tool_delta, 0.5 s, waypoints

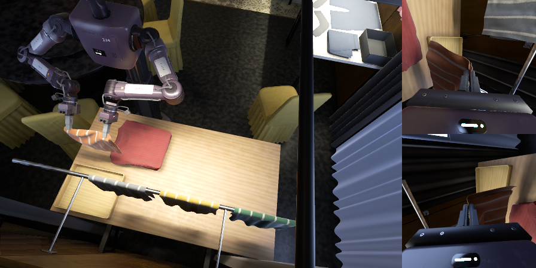R -634 1088 573, -10 57 -82, 12 82 56, 3. L -442 1088 531, -24 57 -78, -12 -82 -56, 2. Base. Camera 2265, 4 89 45, 100 -4 0

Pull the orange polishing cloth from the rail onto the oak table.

R502500500500500500502 L499499500500500500498 B500500500
